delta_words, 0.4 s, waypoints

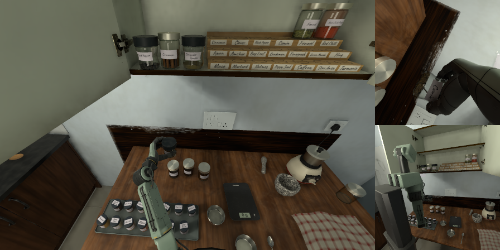R -113 628 578, 73 25 64, -66 0 75, 71, tips 20 11 149, 27 99 150, 5 104 150, -16 105 146. Base. Head 24 38. Camera 904, 0 62 79, 100 0 0

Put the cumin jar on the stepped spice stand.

R right 104 up 102 near 33 ccw 1 close 15t499536494i499482498m500487498r501494500 B500500500
